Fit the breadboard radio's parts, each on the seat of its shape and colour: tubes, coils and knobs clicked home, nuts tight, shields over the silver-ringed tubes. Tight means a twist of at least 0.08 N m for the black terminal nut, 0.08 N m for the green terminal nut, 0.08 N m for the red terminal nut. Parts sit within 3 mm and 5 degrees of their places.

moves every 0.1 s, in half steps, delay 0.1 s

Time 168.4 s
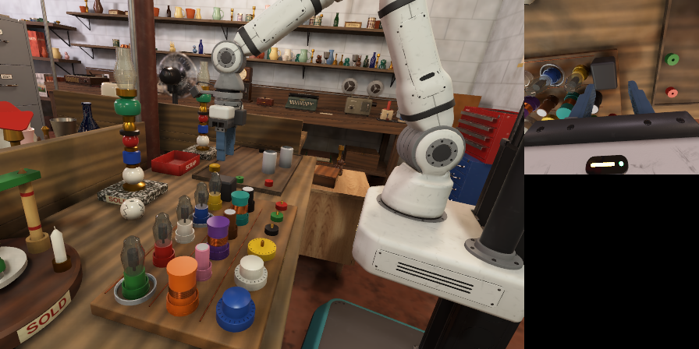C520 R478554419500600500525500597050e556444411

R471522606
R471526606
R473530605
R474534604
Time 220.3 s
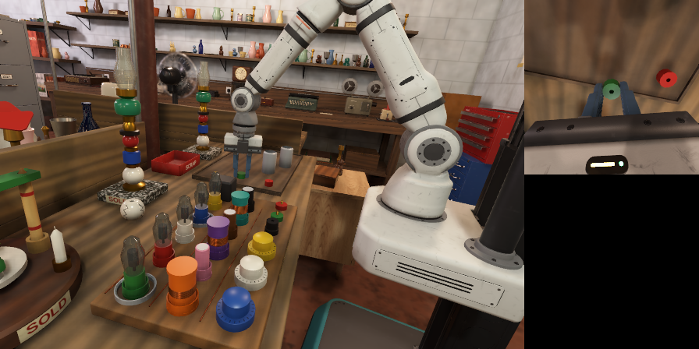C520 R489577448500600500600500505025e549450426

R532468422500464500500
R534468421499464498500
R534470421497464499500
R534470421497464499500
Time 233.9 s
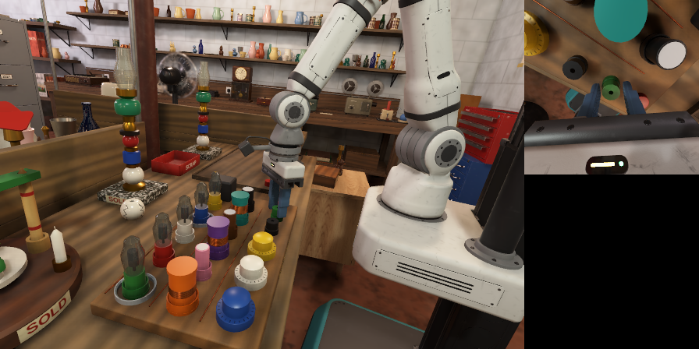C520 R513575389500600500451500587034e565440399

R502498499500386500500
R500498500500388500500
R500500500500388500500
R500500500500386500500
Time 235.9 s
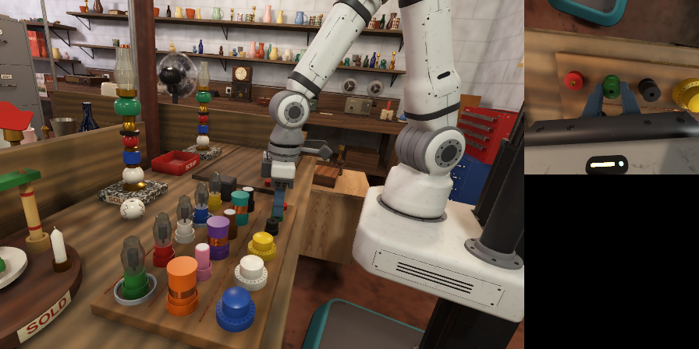C520 R513575389500600500494500400025e565440399

R500500500500610500500
R500500500500614500500
R500500500500614500500
R500500500500612500500
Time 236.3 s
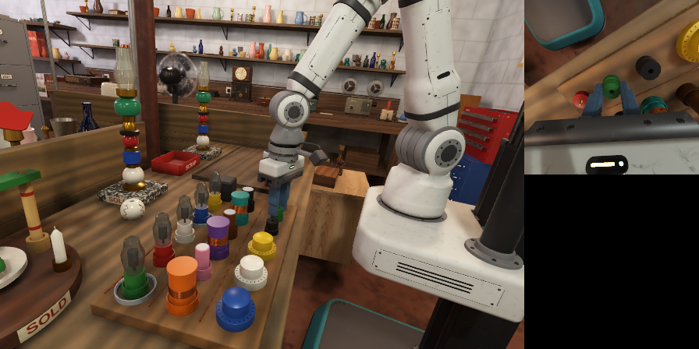C520 R513575389500600500429500429025e565440399

R500500500502612499500
R499500498502614499500
R499500498502614499500
R497500499502614499500
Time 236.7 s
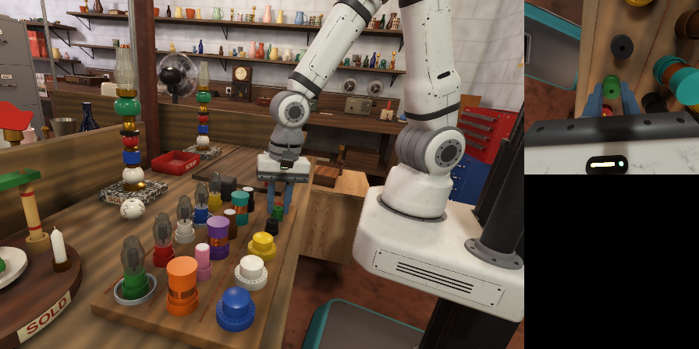C520 R513575389500600500400500504025e565440399

R497500499500614500500
R497500499500612500500
R497500499500612500500
R497500499500614500500
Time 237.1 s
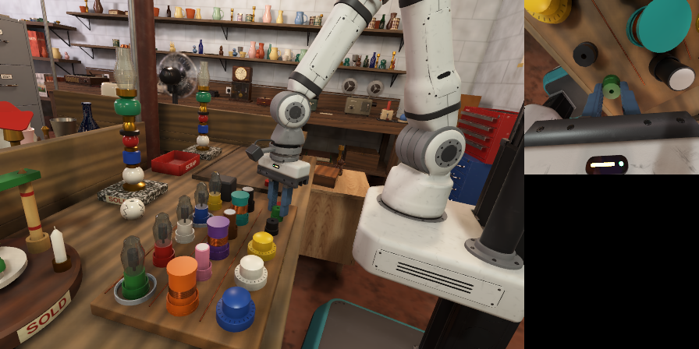C520 R513575389500600500435500576025e565440399

R497500499500614500500
R497500499500614500500
R498500501500614500500
R498500501500614500500
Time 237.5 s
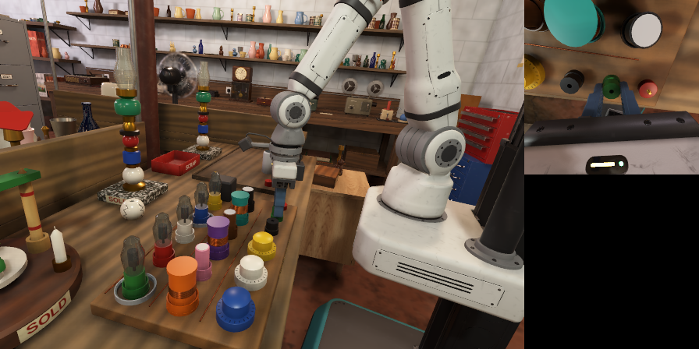C520 R514575389500600500512500599025e565440399

R498500501502614499500
R498500501502614499500
R498500501500614500500
R498500501502612499500
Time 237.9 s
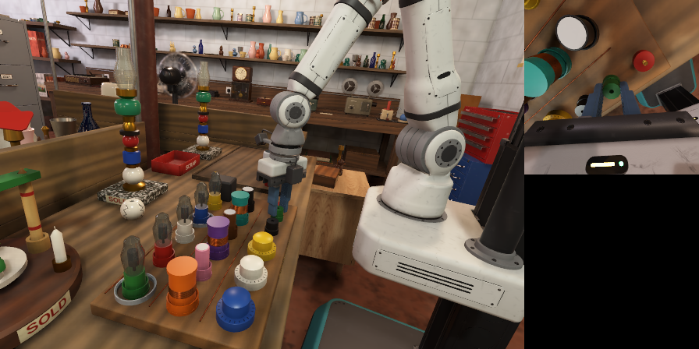C520 R513575388500600500581500558025e565440399

R498500501502612499500
R498500501502614499500
R498500501502614499500
R499500503502614499500
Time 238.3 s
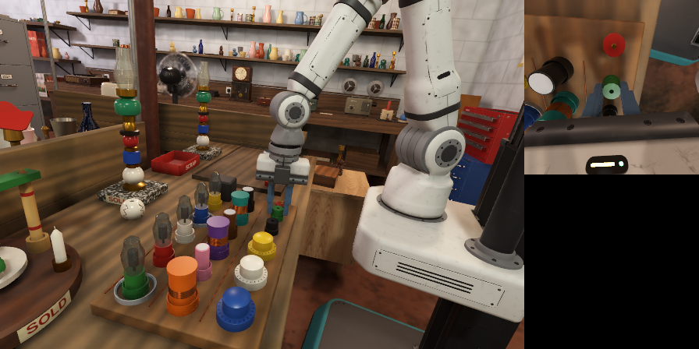C520 R513576388500600500598500480025e565440399

R499500503502614499500
R499500503502606499500
R498500501500568500500
hold
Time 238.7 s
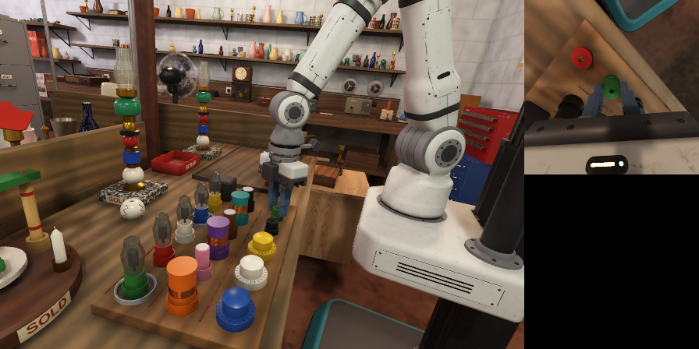C520 R513576389500600500553500415025e565440399

hold
hold
R500500500500500500510
R500500500500500500509
hold
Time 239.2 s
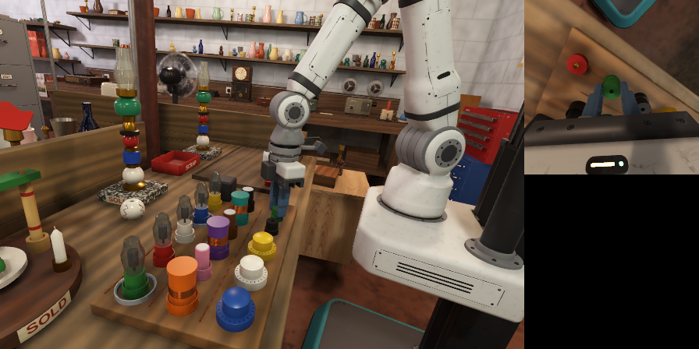C520 R513576389500600500542500409025e565440399

hold
R501500502500474500500
R501500502500430500500
R500500500500398500500
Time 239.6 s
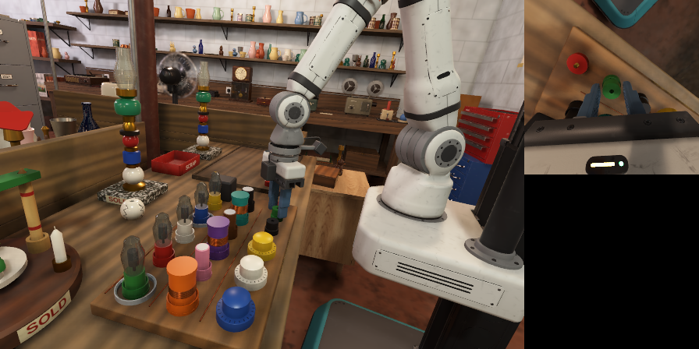C520 R513576389500600500548500412034e565440399

R500500500500388500500
R500500500500388500500
R500500500500388500500
R500500500500386500500
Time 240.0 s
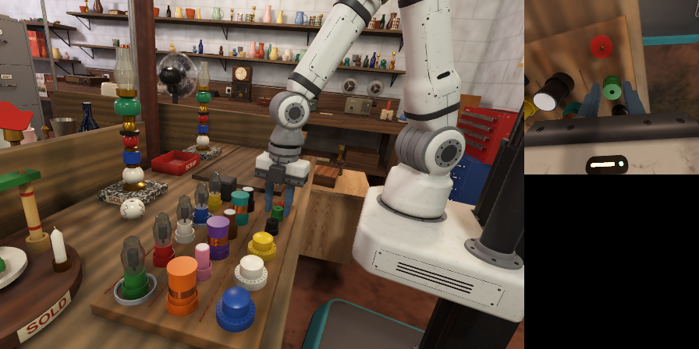C520 R513576389500600500596500471034e565440399

R500500500499386498500
R500498500499386498500
R500498500500386500500
R500500500498386501500
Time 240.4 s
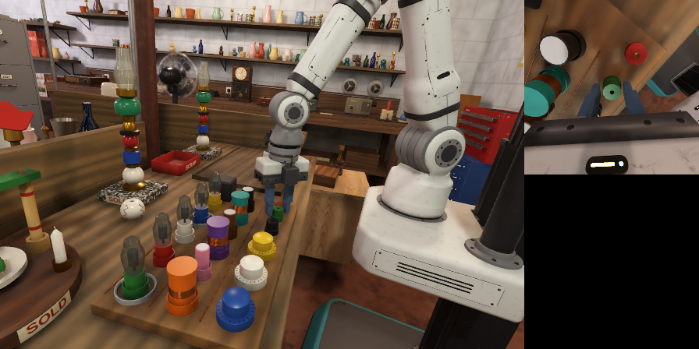C520 R513576389500600500586500551034e565440399

R500500500498388501500
R500500500500388500500
R500500500500386500500
R500500500500386500500
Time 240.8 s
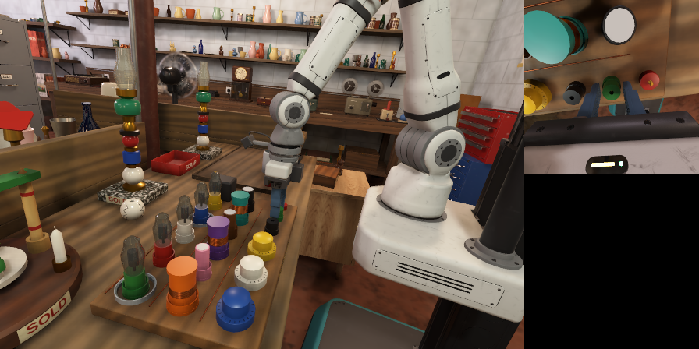C520 R513576389500600500521500598034e565440399

R500500500500386500500
R500500500500386500500
R500500500500386500500
R500500500500388500500
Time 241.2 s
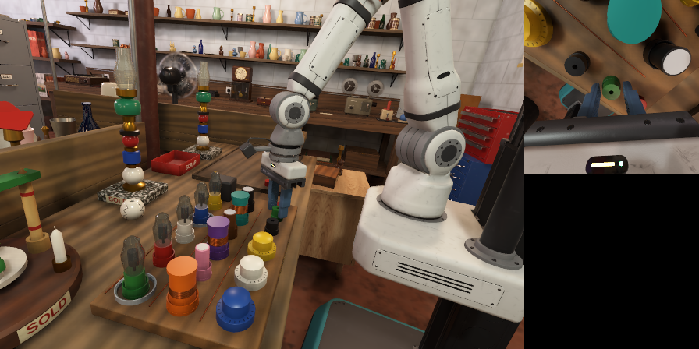C520 R513576389500600500442500581034e565440399

R500498500500388500500
R500498500500386500500
R500500500500386500500
R500500500500386500500
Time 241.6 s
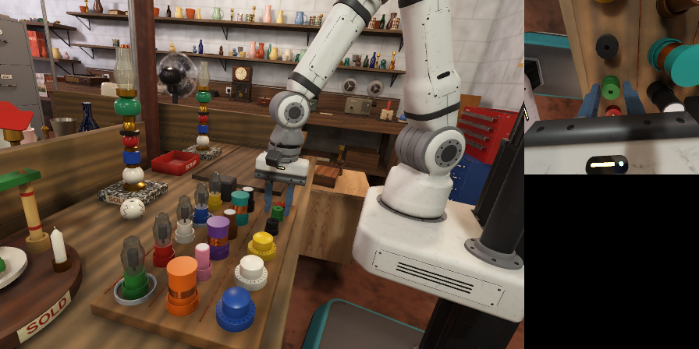C520 R513576389500600500401500512034e565440399

R500500500500386500500
R500500500499388498500
R502500499499388498500
R500500500498386501500
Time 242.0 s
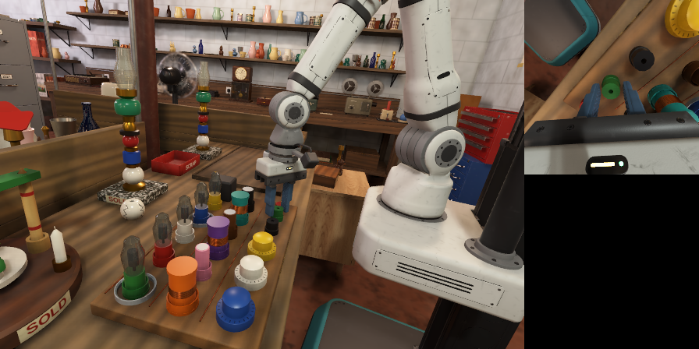C520 R513576389500600500424500435034e565440399

R501500502498386501500
R501500502500412500500
R500500500500456500500
hold
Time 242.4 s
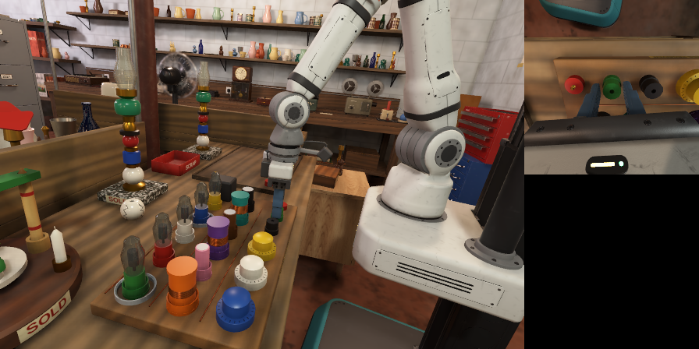C520 R513576389500600500490500401034e565440399

R500498500500498500500
R500500500500500500466
R500500500
hold
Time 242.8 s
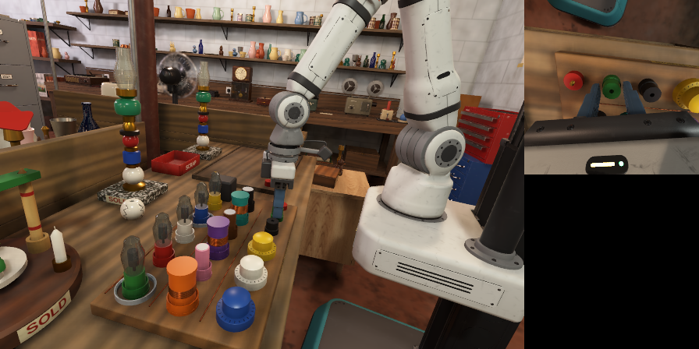C520 R513576389500600500496500400034e565440399

hold
hold
hold
R500500500500524500500
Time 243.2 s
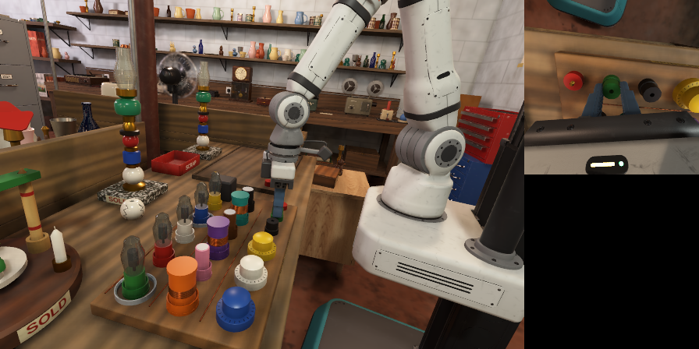C520 R513576389500600500495500400025e565440399

R500500500500568500500
R500500500500600500500
R500500500500610500500
R500500500500612500500
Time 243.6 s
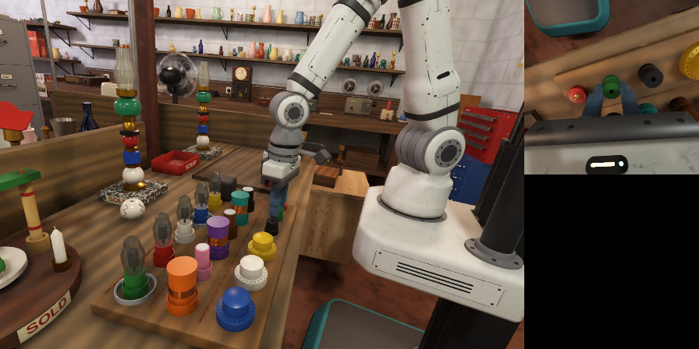C520 R513576389500600500446500416025e565440399

R500500500502612499500
R500500500502612499500
R499500498502612499500
R499500498502612499500
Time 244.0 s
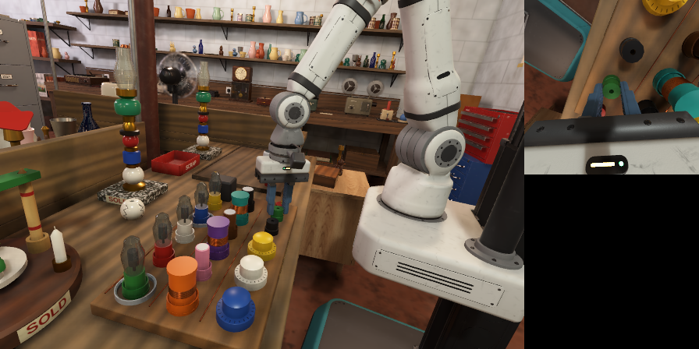C520 R513576389500600500400500492025e565440399

R499500498502612499500
R499500498500614500500
R497500499500614500500
R497500499500612500500
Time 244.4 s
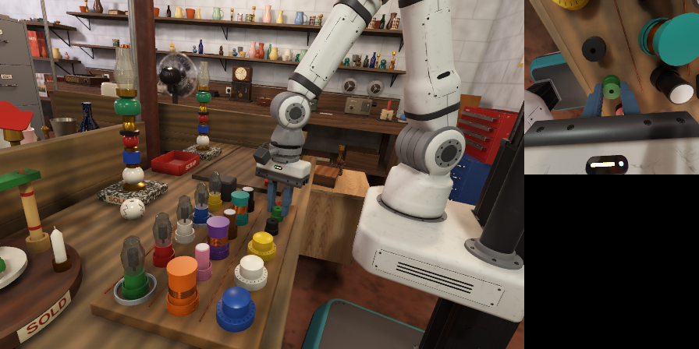C520 R514576389500600500426500568025e565440399

R497500499500612500500
R497500499500612500500
R497500499500612500500
R496500500500612500500
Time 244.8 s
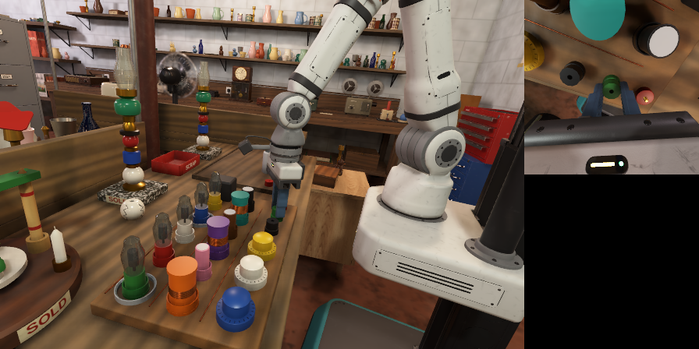C520 R514576389500600500488500599025e565440399

R496500500500612500500
R497500502500612500500
R497500502500612500500
R497500502502614499500
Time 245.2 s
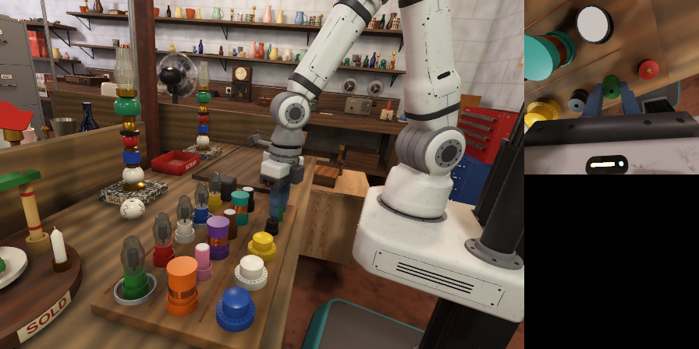C520 R514576388500600500564500576025e565440399

R497500502502614499500
R497500502503612501500
R498500504503612501500
R499500503502612499500
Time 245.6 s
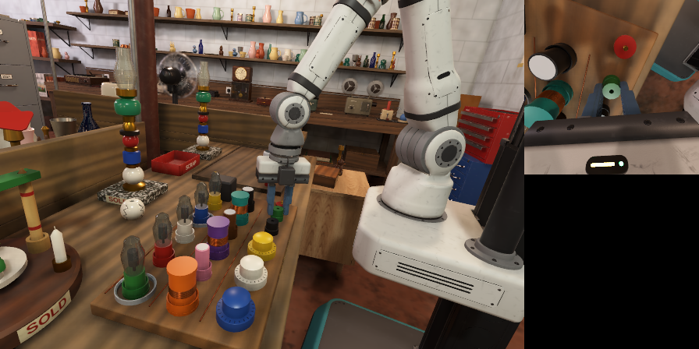C520 R513576388500600500600500495025e565440399

R499500503502612499500
R499500503502612499500
R499500503502612499500
R498500501500592500500
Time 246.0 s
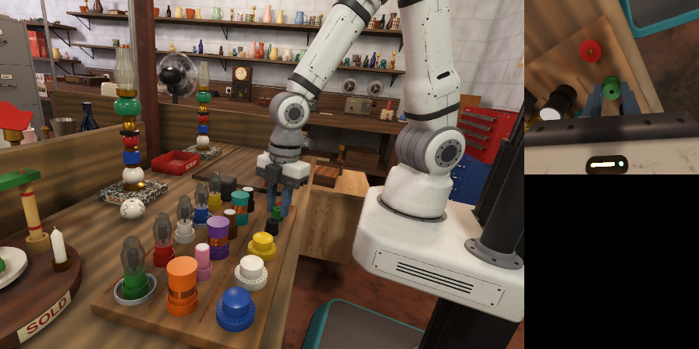C520 R513576389500600500573500432026e565440399

R498500501500550500500
hold
hold
hold
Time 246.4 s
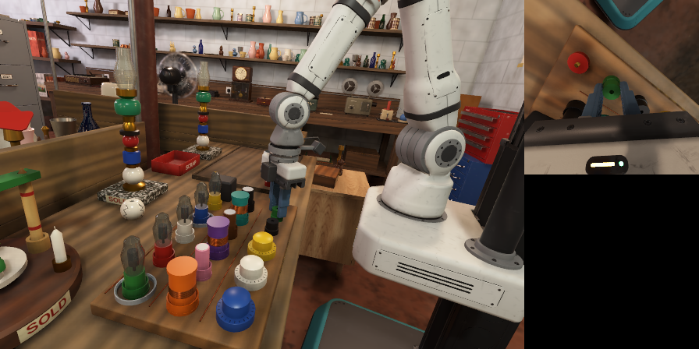C520 R513576389500600500548500412025e565440399

R498500501500500500510
R498500501500500500509
hold
hold
R500498500500478500500
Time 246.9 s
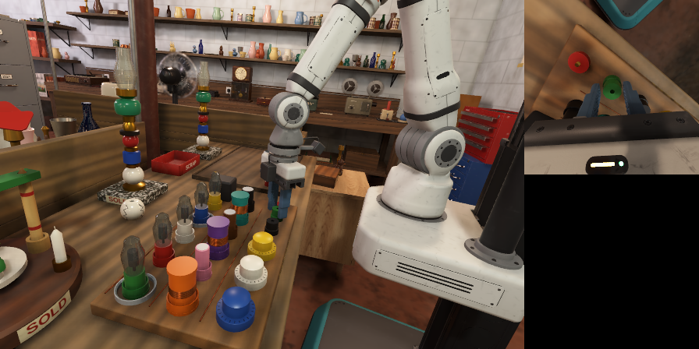C520 R513576389500600500548500412034e565440399

R500498500500436500500
R500500500500406500500
R502500499500396500500
R500500500498396501500
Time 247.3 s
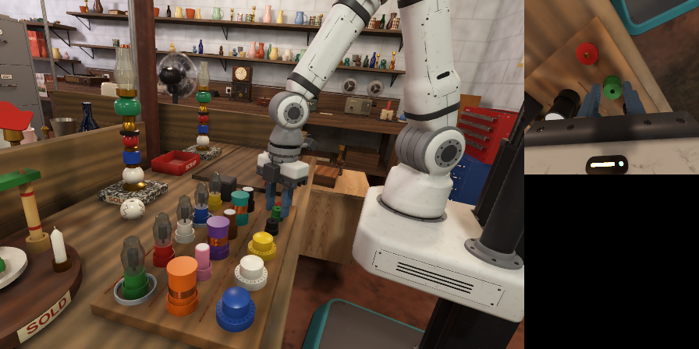C520 R513576389500600500578500437034e565440399

R500500500498396501500
R500500500500394500500
R500500500500394500500
R500500500500396500500
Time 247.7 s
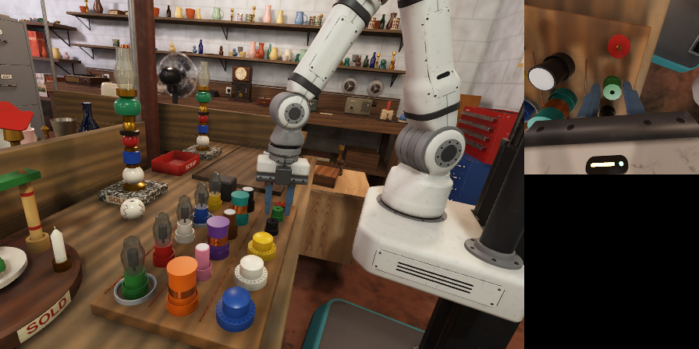C520 R513576389500600500600500509034e565440399

R500500500500396500500
R500498500500394500500
R500498500499394498500
R500500500499396498500
